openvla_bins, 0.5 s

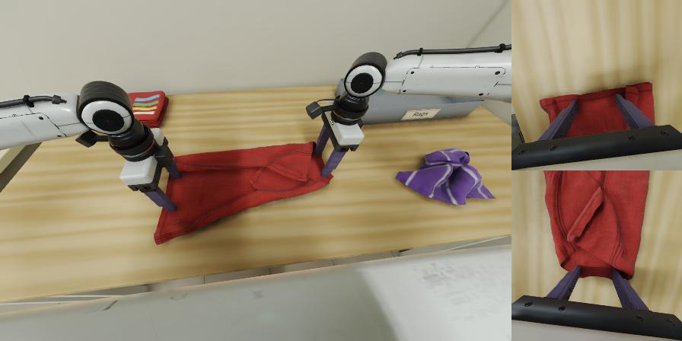R 203 -27 534, 0 58 81, -5 -81 58, 75. L -224 55 475, 0 58 81, -12 -81 58, 90. Base. Head -7 54. Camera 433, 0 -58 -81

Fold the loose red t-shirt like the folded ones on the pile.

136 128 128 128 122 119 149 124 128 128 128 128 128 178 128 128 128 128 128
